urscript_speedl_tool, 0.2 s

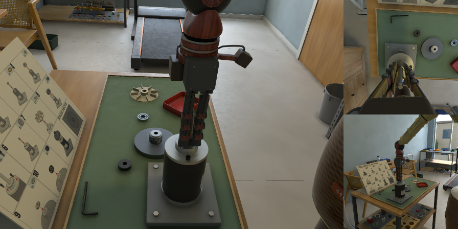R 58 375 473, 0 100 0, -14 0 99, 22. Base. Camera 568, 4 57 82, 100 -6 0

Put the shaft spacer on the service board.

speedl(in_tool([0.001, -0.001, -0.035, 0.00, 0.00, 0.00]), a=5)
rq_move(219)
set_base([0.000, 0.000, 0.00])
